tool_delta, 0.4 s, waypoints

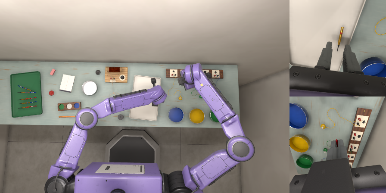R 217 989 197, 0 100 0, -29 0 96, 4. L 66 1108 121, -1 100 0, 100 1 -5, 28. Base. Camera 1169, 1 99 13, 100 -1 0

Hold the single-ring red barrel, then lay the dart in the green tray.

R500501500500500501496 L500502504499500500487 B500500500
